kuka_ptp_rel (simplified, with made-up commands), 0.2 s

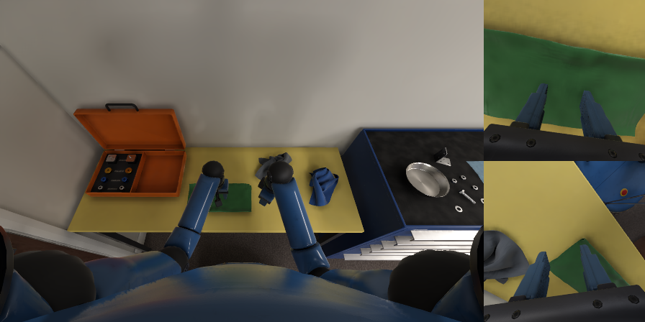R joints -17 -2 113 4 -106 -39, 410 -98 132, 6 8 -99, -84 54 0, 46. L joints -17 6 87 0 -93 17, 458 104 37, 0 0 -100, 0 100 0, 49. Torso joints 775. Base. Head 0 57. Camera 100 0 887, 54 0 -84, 0 -100 0

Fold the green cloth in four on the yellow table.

L: PTP_REL {A1 0.00, A2 0.14, A3 -1.86, A4 0.00, A5 1.72, A6 0.00}
